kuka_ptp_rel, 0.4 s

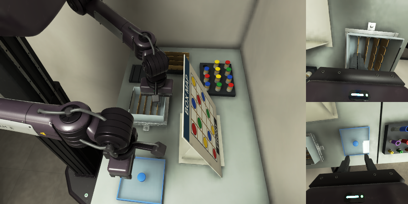R joints -34 -1 1 122 -2 -88 0, 276 -228 142, -1 0 -100, -1 -100 0, 46. L joints -7 10 -34 89 -23 -77 -33, 324 55 45, 0 0 -100, -100 1 0, 0. Torso joints 945. Base. Camera 392 -420 708, -11 58 -80, 99 11 -5

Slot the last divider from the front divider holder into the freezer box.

L: PTP_REL {A1 0.11, A2 -0.07, A3 -0.06, A4 -0.17, A5 0.05, A6 -0.03, A7 0.01}
L: GRIP(14.4)
